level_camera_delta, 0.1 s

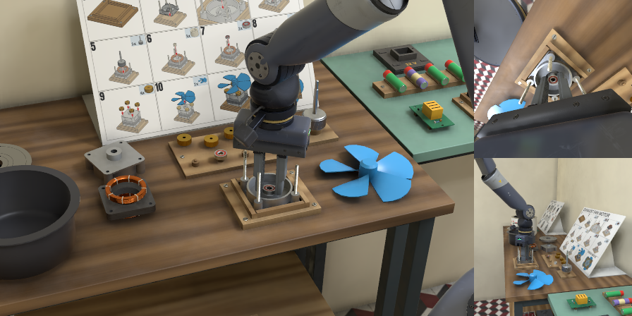R 61 736 1013, 0 100 -1, -97 0 23, 20. Base. Camera 772, 1 56 83, 100 -1 0

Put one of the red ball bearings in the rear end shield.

R499500500500500500510 B500500500
